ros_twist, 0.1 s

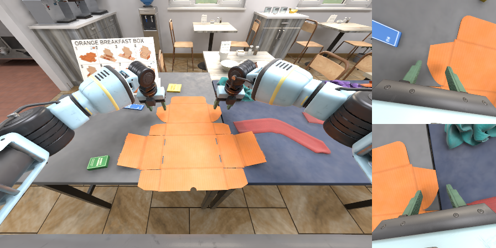R 695 -180 48, 26 8 -96, 5 -100 -7, 60. L 688 141 45, 25 -7 -96, 0 -100 7, 60. Base. Head 0 48. Camera 211 0 455, 67 0 -74, 0 -100 0

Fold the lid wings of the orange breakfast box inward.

right_twist: {linear: {x: 0.030, y: 0.024, z: -0.091}, angular: {x: 0.00, y: 0.00, z: 0.00}}
right_gripper: {position: 0.060}
left_twist: {linear: {x: 0.022, y: -0.019, z: -0.086}, angular: {x: 0.00, y: 0.00, z: 0.00}}
left_gripper: {position: 0.060}
cmd_vel: {linear: {x: 0.000, y: 0.000}, angular: {z: 0.00}}
head: {pan: 0.00, tilt: 0.00}
